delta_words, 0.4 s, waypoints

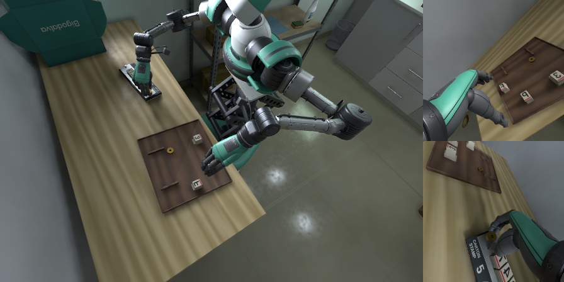R -237 738 689, 1 100 0, -12 0 -99, 20, tips 15 29 124, 24 64 125, 6 65 124, -10 40 60, -21 39 55. L 84 610 280, 0 100 1, 92 0 40, 96, tips 15 12 123, 21 -106 124, 4 -106 125, -13 -107 122, -28 -104 102. Base. Camera 786, 8 86 50, 100 -9 0

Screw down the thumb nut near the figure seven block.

R right 1 down 1 near 2 cw 48 close 15t500503499i500498499m500498500r500500498l500501499 L right 0 B500500500
